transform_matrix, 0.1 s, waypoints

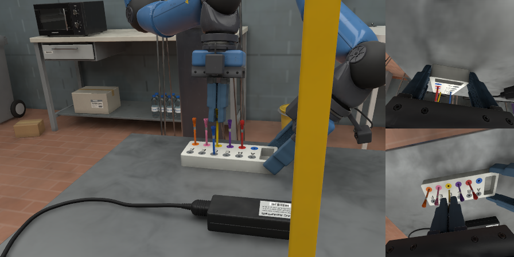R 501 -12 90, 22 -8 -97, 32 95 0, 7. L 553 89 22, -21 -60 -77, 94 -33 0, 70. Camera 1131 -83 312, -93 3 -36, 5 100 -5
right matrix: -0.920 0.323 0.221 0.501 0.313 0.946 -0.080 -0.012 -0.235 -0.004 -0.972 0.090; gripper: 0.007
left matrix: 0.254 0.945 -0.206 0.553 0.727 -0.327 -0.603 0.089 -0.638 0.003 -0.770 0.022; gripper: 0.070

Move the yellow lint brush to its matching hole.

right matrix: -0.940 0.323 0.109 0.500 0.320 0.946 -0.045 -0.011 -0.118 -0.008 -0.993 0.090; gripper: 0.000
left matrix: 0.247 0.945 -0.212 0.552 0.722 -0.326 -0.610 0.089 -0.646 -0.003 -0.764 0.022; gripper: 0.056
